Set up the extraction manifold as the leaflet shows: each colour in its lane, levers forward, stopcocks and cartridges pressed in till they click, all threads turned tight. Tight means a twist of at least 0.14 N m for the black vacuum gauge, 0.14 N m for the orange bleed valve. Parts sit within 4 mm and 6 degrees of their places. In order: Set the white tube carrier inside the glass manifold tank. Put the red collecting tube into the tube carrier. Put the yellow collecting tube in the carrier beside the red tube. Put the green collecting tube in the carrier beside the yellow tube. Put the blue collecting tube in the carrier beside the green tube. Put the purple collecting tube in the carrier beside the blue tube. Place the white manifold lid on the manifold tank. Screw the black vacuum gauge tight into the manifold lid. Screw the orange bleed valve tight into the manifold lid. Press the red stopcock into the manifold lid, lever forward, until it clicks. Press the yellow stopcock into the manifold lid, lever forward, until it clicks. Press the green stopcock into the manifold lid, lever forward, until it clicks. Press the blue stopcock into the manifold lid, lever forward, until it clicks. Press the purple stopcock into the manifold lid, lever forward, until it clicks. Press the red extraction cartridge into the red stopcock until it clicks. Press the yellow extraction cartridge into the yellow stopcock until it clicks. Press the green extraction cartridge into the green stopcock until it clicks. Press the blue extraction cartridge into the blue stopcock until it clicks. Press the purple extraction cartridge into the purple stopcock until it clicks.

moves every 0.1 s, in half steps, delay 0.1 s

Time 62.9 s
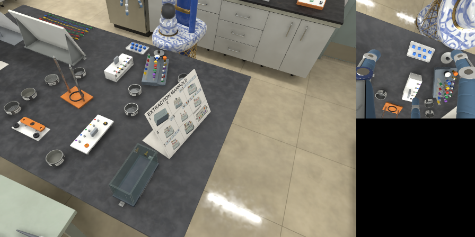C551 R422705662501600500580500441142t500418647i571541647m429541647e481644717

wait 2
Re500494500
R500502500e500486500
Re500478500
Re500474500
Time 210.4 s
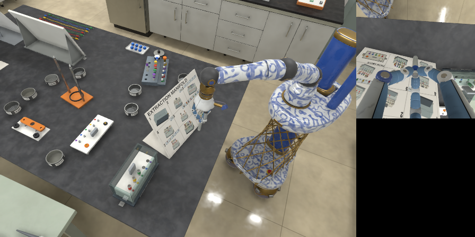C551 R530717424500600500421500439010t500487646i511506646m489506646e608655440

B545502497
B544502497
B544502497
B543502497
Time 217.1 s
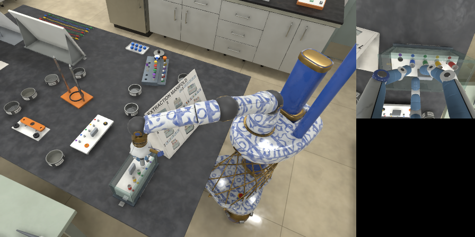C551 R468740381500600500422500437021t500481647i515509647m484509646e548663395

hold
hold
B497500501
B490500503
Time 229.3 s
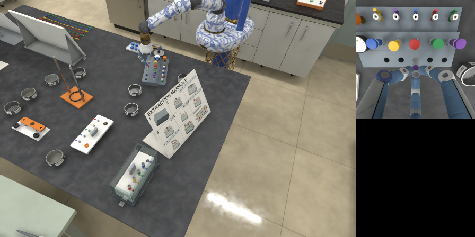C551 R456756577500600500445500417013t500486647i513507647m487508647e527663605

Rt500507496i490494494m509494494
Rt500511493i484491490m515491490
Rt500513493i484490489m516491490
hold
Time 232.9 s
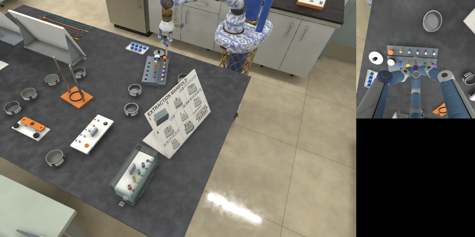C551 R494718578500600500450500413010t500488646i512506646m490507646e571652612

B468538496
B469537496
B470537496
Ri482491489 B471535497
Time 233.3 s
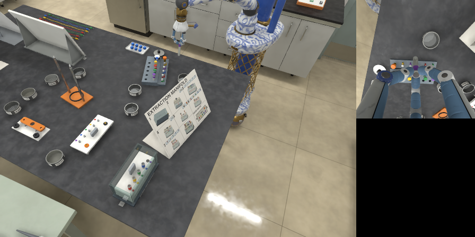C551 R514717579500600500449500414010t500488646i512506646m489506646e592652611

B472533497
B475530497
B477527497
B480524498
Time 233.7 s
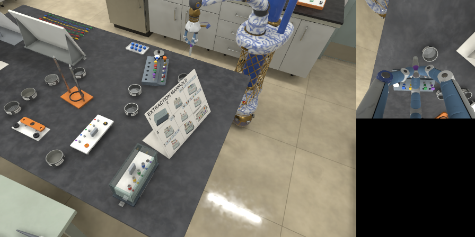C551 R531717579500600500449500414010t500488646i512506646m489506646e608652611

B483521498
B487517498
B490512498
B493507499
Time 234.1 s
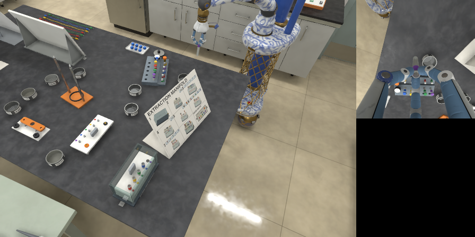C551 R541717579500600500448500415010t500488646i512506646m489506646e617652611

B497504500
B500505500
B502510500
B504518500
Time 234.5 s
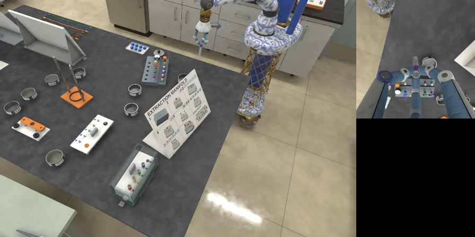C551 R544718579500600500448500415010t500488646i512506646m489506646e620652609

B505527499
B506535499
B507542499
B509547499
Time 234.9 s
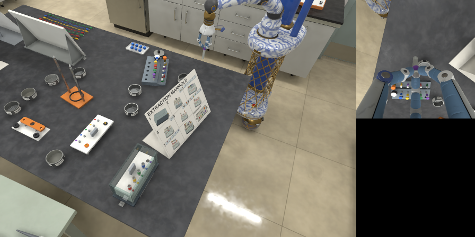C551 R551717568500600500448500415010t500488646i512506646m489506646e628652598

B510552499
B510557499
B510560499
B511561499
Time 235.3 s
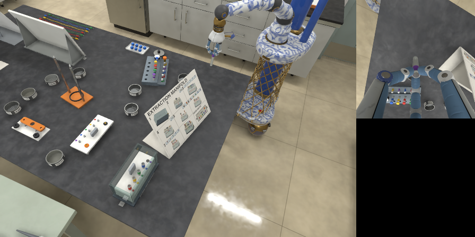C551 R565718550500600500447500415010t500488646i512506646m489506646e642652578

B511562498
B511561498
B510559499
B510556499
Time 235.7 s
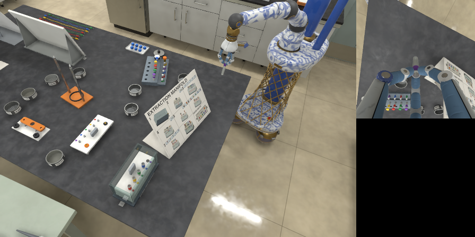C551 R580717529500600500447500415010t500488646i512506646m489506646e658652557

B509552499
B508546499
B507539499
B506532499
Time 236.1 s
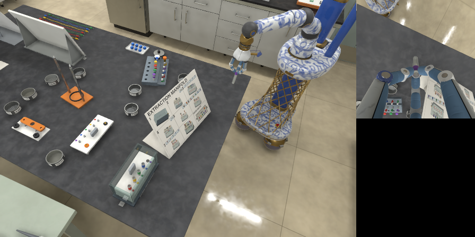C551 R593717511500600500447500415010t500488646i512506646m489506646e670652541

B504525499
B503517500
B501509500
B501503500
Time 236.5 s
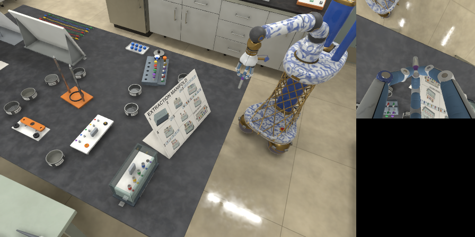C551 R598717504500600500447500415010t500488646i512506646m489506646e674652534

B503501499
B505503498
B508505496
B510507495
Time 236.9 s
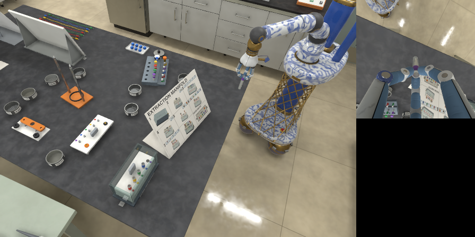C551 R597718503500600500446500416010t500488646i512506646m489506646e673652532

B513509494
B515511493
B518512492
B520514491
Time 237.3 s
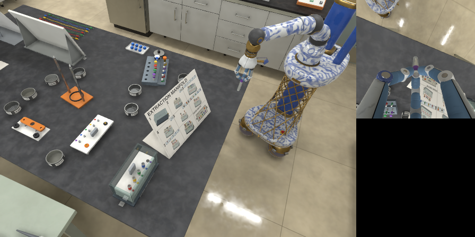C551 R595718498500600500445500417010t500488646i512506646m489506646e671652526

B522516490
B525517489
Rt501511494i481491488m513493493 B527518488
B529520487
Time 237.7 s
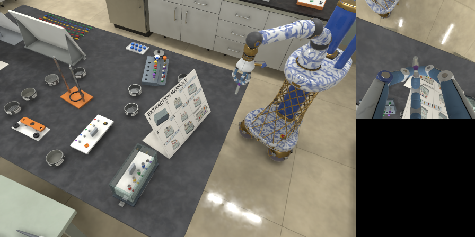C551 R590717491500600500442500418010t500488646i512506646m489506646e666652515

B531522487
B533523486
B534524485
B536525484
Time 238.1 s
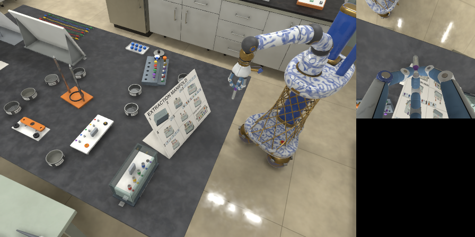C551 R582718480500600500439500421010t500488646i511507646m489507646e660652501

B538526483
Rt501511495i483490489m514493492 B539527482
B540528482
B542529482
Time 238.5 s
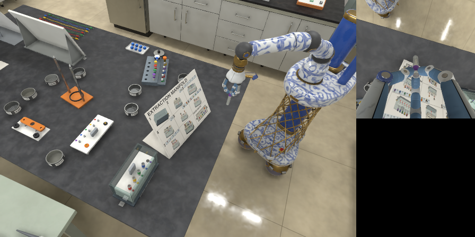C551 R573718469500600500435500424010t500488646i512507646m489507646e651652485

B543529481
B544530481
B545530480
B545531480
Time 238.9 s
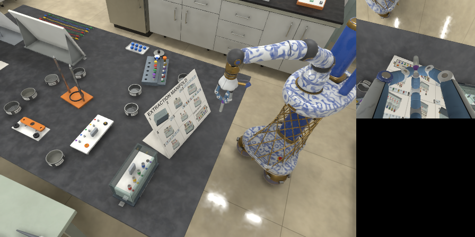C551 R562717456500600500431500428010t500488646i512506646m489507646e641652468

B545531480
B546532480
B547532480
B547532479
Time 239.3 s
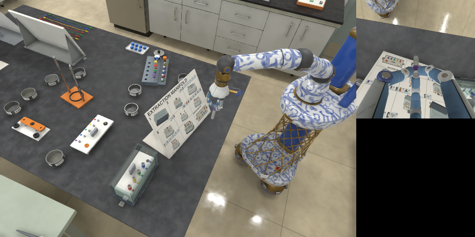C551 R549717443500600500426500432010t500488646i512506646m489507646e629652450

B546531479
B546531480
B546531480
B545531480
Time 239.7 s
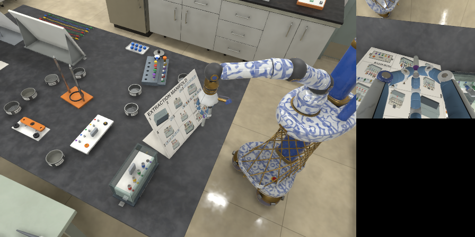C551 R536717431500600500422500437010t500488646i512506646m489507646e616652433

B544531480
B544530481
Rt501511494 B543529481
B542529481
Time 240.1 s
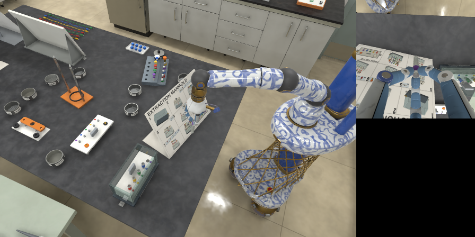C551 R522717420500600500419500442010t500488646i512506646m489507646e602652418

B540528482
B539527483
B538526483
B536525484
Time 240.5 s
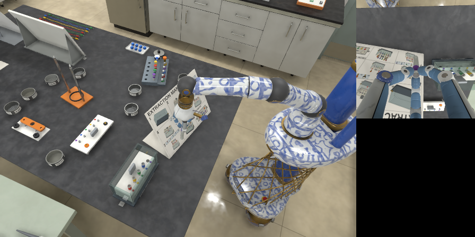C551 R509717411500600500416500446010t500488646i512506646m489507646e589652405

B534524485
B533523486
B531521486
B529520487
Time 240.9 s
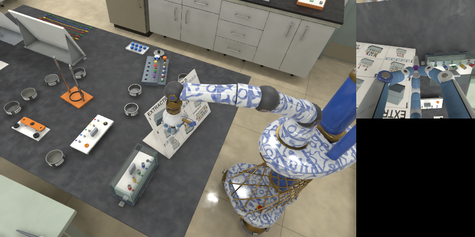C551 R498718404500600500413500450010t500488646i512506646m489507646e578652394

B527519488
B525517489
B522515490
B520514491
